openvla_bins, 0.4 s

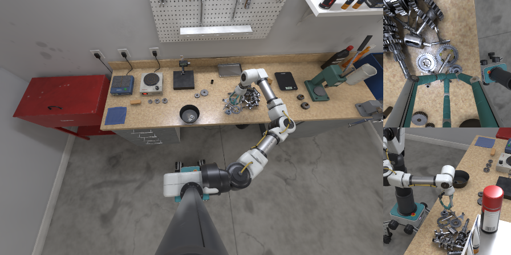R 346 -205 1063, -3 39 92, -63 70 -32, 1, tips 0 -10 199, 5 1 200, -5 2 200. Camera 1015, -1 -36 -93

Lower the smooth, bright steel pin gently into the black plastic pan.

128 128 128 128 128 128 15 128 124 127 134 132 128 123 131 128
